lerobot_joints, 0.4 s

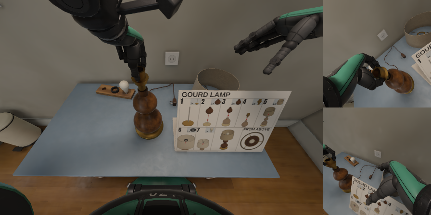R joints 62 95 -33 122 119 -60 31, 422 -241 400, -11 57 -82, 99 17 -1, 96, tips 15 -12 123, 21 106 124, 4 106 125, -13 107 122, -28 104 102. L joints -41 135 75 129 85 -76 80, 420 69 354, 0 1 -100, -100 9 0, 31, tips 16 -24 124, 23 -71 125, 6 -69 125, -10 -40 63, -21 -39 57. Torso joints 227. Base. Head 0 45. Camera 142 0 549, 60 0 -80, 0 -100 0
{"right_j1.pos": 62.5, "right_j2.pos": 95.1, "right_j3.pos": -32.5, "right_j4.pos": 121.7, "right_j5.pos": 119.5, "right_j6.pos": -60.1, "right_j7.pos": 31.0, "right_grip.pos": 100, "right_thumb_x.pos": 15.0, "right_thumb_y.pos": -12.1, "right_thumb_z.pos": 123.1, "right_index_x.pos": 21.1, "right_index_y.pos": 105.7, "right_index_z.pos": 124.2, "right_middle_x.pos": 4.0, "right_middle_y.pos": 106.3, "right_middle_z.pos": 125.3, "right_ring_x.pos": -12.5, "right_ring_y.pos": 106.7, "right_ring_z.pos": 121.6, "right_little_x.pos": -28.1, "right_little_y.pos": 104.4, "right_little_z.pos": 102.2, "left_j1.pos": -40.9, "left_j2.pos": 134.8, "left_j3.pos": 74.9, "left_j4.pos": 129.1, "left_j5.pos": 84.7, "left_j6.pos": -76.1, "left_j7.pos": 79.7, "left_grip.pos": 32, "left_thumb_x.pos": 16.2, "left_thumb_y.pos": -24.4, "left_thumb_z.pos": 123.9, "left_index_x.pos": 23.3, "left_index_y.pos": -70.7, "left_index_z.pos": 125.1, "left_middle_x.pos": 5.6, "left_middle_y.pos": -69.5, "left_middle_z.pos": 124.8, "left_ring_x.pos": -9.5, "left_ring_y.pos": -40.2, "left_ring_z.pos": 63.4, "left_little_x.pos": -20.6, "left_little_y.pos": -38.9, "left_little_z.pos": 56.8, "t1.pos": 227.3, "forward.pos": 0.0, "left.pos": 0.0, "turn_left.pos": 0.0, "pan.pos": 0.1, "tilt.pos": 45.0}

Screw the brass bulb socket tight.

{"right_j1.pos": 62.4, "right_j2.pos": 95.2, "right_j3.pos": -32.7, "right_j4.pos": 121.7, "right_j5.pos": 119.5, "right_j6.pos": -59.9, "right_j7.pos": 30.8, "right_grip.pos": 100, "right_thumb_x.pos": 14.9, "right_thumb_y.pos": -12.0, "right_thumb_z.pos": 123.1, "right_index_x.pos": 21.1, "right_index_y.pos": 105.6, "right_index_z.pos": 124.3, "right_middle_x.pos": 3.9, "right_middle_y.pos": 106.3, "right_middle_z.pos": 125.3, "right_ring_x.pos": -12.6, "right_ring_y.pos": 106.7, "right_ring_z.pos": 121.6, "right_little_x.pos": -28.2, "right_little_y.pos": 104.3, "right_little_z.pos": 102.2, "left_j1.pos": -51.1, "left_j2.pos": 123.8, "left_j3.pos": 80.0, "left_j4.pos": 123.2, "left_j5.pos": 103.7, "left_j6.pos": -58.3, "left_j7.pos": 14.6, "left_grip.pos": 16, "left_thumb_x.pos": 15.6, "left_thumb_y.pos": -38.7, "left_thumb_z.pos": 121.1, "left_index_x.pos": 22.5, "left_index_y.pos": -63.5, "left_index_z.pos": 123.1, "left_middle_x.pos": 6.2, "left_middle_y.pos": -61.1, "left_middle_z.pos": 122.7, "left_ring_x.pos": -9.5, "left_ring_y.pos": -40.1, "left_ring_z.pos": 58.5, "left_little_x.pos": -20.6, "left_little_y.pos": -38.9, "left_little_z.pos": 53.8, "t1.pos": 228.1, "forward.pos": 0.0, "left.pos": -0.2, "turn_left.pos": 0.0, "pan.pos": 0.1, "tilt.pos": 44.9}
